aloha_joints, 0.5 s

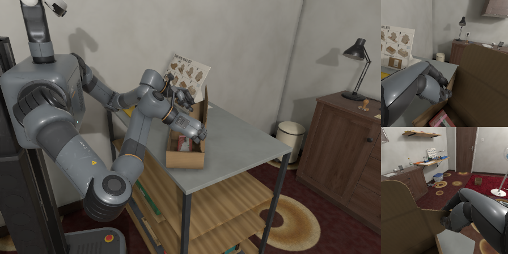R joints 36 53 -50 135 9 -98 138, 553 -127 999, 55 37 -75, 55 -83 0, 0, tips 14 40 122, 24 51 125, 6 45 64, -14 43 56. L joints 25 35 -37 129 -1 -95 115, 571 117 1002, 52 -42 -75, -63 -77 -1, 2, tips 20 -37 124, 25 -60 127, 6 -50 124, -14 -42 57. Torso joints 619. Base. Camera 307 -894 1447, 23 86 -46, 97 -23 5
[0.441, 0.615, -0.644, 2.255, -0.021, -1.658, 2.008, 0.02, 0.020, -0.037, 0.124, 0.025, -0.060, 0.127, 0.006, -0.050, 0.124, -0.014, -0.042, 0.057, 0.629, 0.932, -0.877, 2.354, 0.160, -1.715, 2.407, 0.00, 0.014, 0.040, 0.122, 0.024, 0.051, 0.125, 0.006, 0.045, 0.064, -0.014, 0.043, 0.056, 0.619, 0.000, 0.000, 0.000]

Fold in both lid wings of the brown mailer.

[0.540, 0.470, -0.771, 2.148, -0.187, -1.850, 2.170, 0.00, 0.016, -0.049, 0.120, 0.023, -0.044, 0.122, 0.006, -0.048, 0.123, -0.013, -0.042, 0.057, 0.720, 0.779, -0.956, 2.243, 0.094, -1.834, 2.486, 0.00, 0.020, 0.047, 0.120, 0.023, 0.037, 0.119, 0.006, 0.045, 0.064, -0.014, 0.043, 0.056, 0.620, 0.000, 0.000, 0.000]
